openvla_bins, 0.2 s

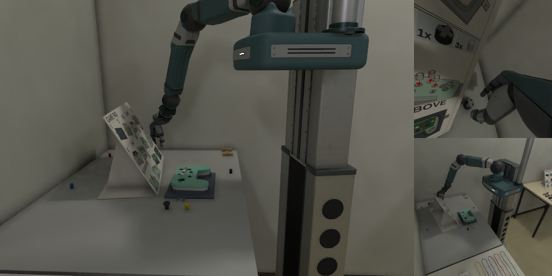R -232 22 1377, 6 96 26, -69 -15 71, 22, tips 15 21 124, 15 73 126, 6 43 74. Base. Camera 1178, -1 -97 -23

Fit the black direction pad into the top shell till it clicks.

128 128 129 128 128 128 58 128 128 128 128 128 128 128 128 128 128 128 128
